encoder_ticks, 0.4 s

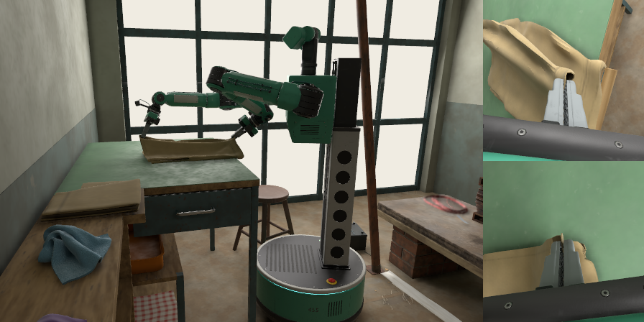R joints 83 5 -74 34 86 -66 0, 876 -37 899, 32 38 -87, 46 -86 -21, 3. L joints 103 -14 -111 119 -128 99 63, 416 -129 886, 78 0 -63, -60 -29 -75, 2. Torso joints 549. Base. Camera 203 1714 1225, 9 -96 -25, -100 -10 1
2997,2109,1208,2435,3022,1302,2044,3,3221,1890,780,3397,597,3173,2766,2,549,0,0,2048

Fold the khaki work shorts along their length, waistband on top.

2971,2117,1230,2414,3034,1319,1991,2,3203,1870,744,3373,570,3164,2765,0,549,0,0,2048
